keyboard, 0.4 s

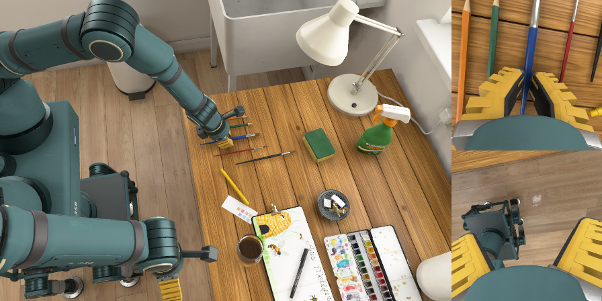R -97 760 122, 0 100 0, 19 0 -98, 87. L 24 988 545, 36 93 7, 19 0 -98, 8. Camera 1005, 2 89 45, 100 -2 0

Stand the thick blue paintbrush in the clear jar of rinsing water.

L> d3 r51 s19 k6 q5 j5 x1
